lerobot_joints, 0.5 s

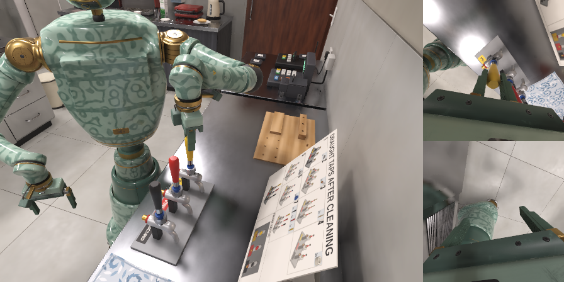R joints 18 46 -45 116 77 -109 84, 327 -250 822, 0 0 -100, 0 -100 0, 110. L joints 81 47 -63 111 143 -142 -149, 432 225 1118, -1 0 -100, 100 7 -1, 26. Torso joints 392. Base. Camera 987 142 1561, -76 20 -61, 24 97 2
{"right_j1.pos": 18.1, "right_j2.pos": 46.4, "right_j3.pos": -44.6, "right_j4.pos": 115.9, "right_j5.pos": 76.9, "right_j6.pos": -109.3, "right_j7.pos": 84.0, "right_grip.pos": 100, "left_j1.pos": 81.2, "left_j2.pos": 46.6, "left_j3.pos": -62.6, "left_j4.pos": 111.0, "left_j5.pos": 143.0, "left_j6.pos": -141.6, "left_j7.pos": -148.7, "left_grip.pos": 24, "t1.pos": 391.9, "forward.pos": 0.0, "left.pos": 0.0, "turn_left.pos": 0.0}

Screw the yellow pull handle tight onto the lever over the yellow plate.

{"right_j1.pos": 18.1, "right_j2.pos": 46.4, "right_j3.pos": -44.6, "right_j4.pos": 115.9, "right_j5.pos": 76.9, "right_j6.pos": -109.3, "right_j7.pos": 84.0, "right_grip.pos": 100, "left_j1.pos": 82.2, "left_j2.pos": 46.6, "left_j3.pos": -62.9, "left_j4.pos": 110.8, "left_j5.pos": 144.0, "left_j6.pos": -141.9, "left_j7.pos": -148.8, "left_grip.pos": 37, "t1.pos": 391.8, "forward.pos": 0.0, "left.pos": 0.0, "turn_left.pos": 0.0}
